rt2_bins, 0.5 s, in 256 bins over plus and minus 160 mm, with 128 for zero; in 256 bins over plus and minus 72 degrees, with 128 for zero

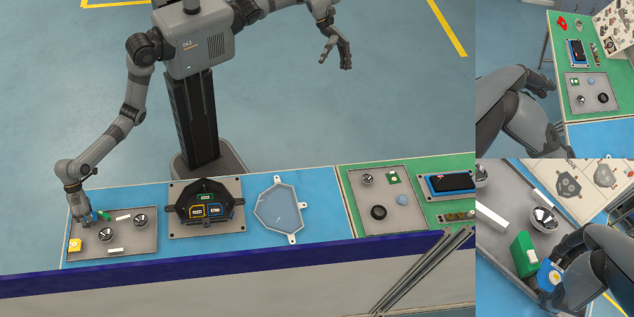R 350 -653 889, 1 0 -100, 97 -26 1, 43, tips 17 17 124, 26 77 125, 6 76 125, -13 40 66. L 452 371 1288, 56 -50 -66, -29 -87 41, 96, tips 17 13 122, 29 -106 123, 6 -107 125, -18 -107 121. Base. Camera 1273 -472 2322, -50 26 -82, 49 87 -2

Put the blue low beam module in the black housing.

0 128 128 128 128 128 128 187 130 149 121 127 116 125 128 117 124 128 128 124 128 128 128 128 128 128 0 128 128 128 128 128 128 128 128 128 128 128 128 128 128 128
